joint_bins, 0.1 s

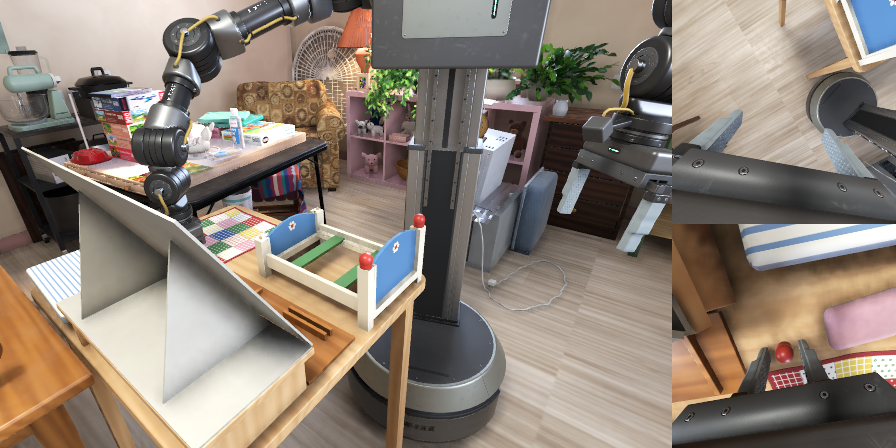R joints 64 49 -112 61 -45 4 -54, 476 -520 15, 0 0 -100, -32 -95 0, 40. L joints 95 41 -118 115 -57 -7 97, 473 244 231, 8 -15 -99, -89 -45 0, 110. Torso joints 829. Base. Camera 1055 44 491, -84 -29 -46, -31 95 -3

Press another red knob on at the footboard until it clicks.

128 128 128 128 128 128 128 92 128 128 128 128 128 128 128 255 128 128 128 128
